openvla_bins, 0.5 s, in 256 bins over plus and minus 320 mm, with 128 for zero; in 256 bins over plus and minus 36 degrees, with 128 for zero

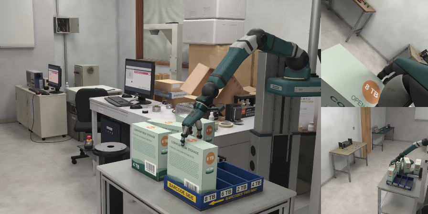R 130 147 1577, 0 98 18, -83 10 -55, 49, tips 14 3 125, 15 90 125, 6 45 63. Base. Camera 696, 1 -98 -19

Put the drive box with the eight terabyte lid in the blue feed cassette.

128 133 129 128 128 128 91 128 128 128 128 128 128 128 128 128 128 128 128
